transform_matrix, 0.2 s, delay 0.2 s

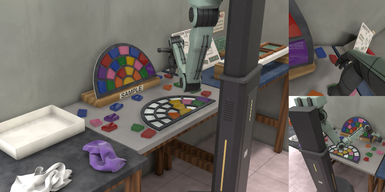R 458 -447 81, 0 0 -100, 41 -91 0, 75, tips 19 9 148, 31 103 150, 8 103 150, -13 48 80. Base. Camera -641 1707 927, 48 -79 -39, -85 -52 1
matrix: 0.911 0.413 0.003 0.458 0.413 -0.911 0.000 -0.447 0.003 0.001 -1.000 0.081; gripper: 0.075; thumb: 0.019 0.009 0.148; index: 0.031 0.103 0.150; middle: 0.008 0.103 0.150; ring: -0.013 0.048 0.080
base: 0.000 0.000 0.000

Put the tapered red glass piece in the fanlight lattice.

matrix: 0.937 0.348 -0.005 0.467 0.348 -0.937 -0.003 -0.459 -0.006 0.002 -1.000 0.080
